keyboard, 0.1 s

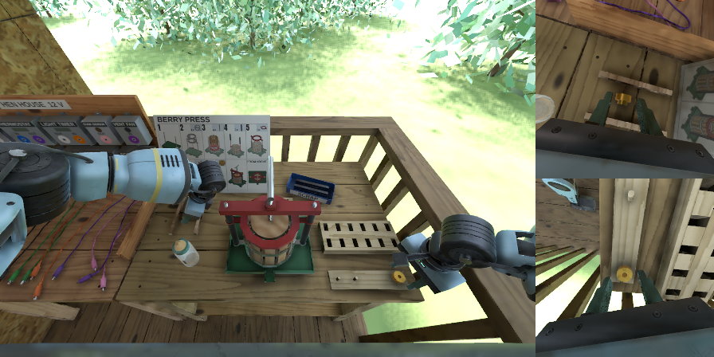R 357 540 146, 0 100 0, -32 0 95, 45. L -268 552 336, -56 83 -2, -5 0 100, 43. Base. Head 0 48. Camera 588, 0 75 67, 100 0 0

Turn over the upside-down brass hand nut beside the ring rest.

L> a1 r11 w1 l4
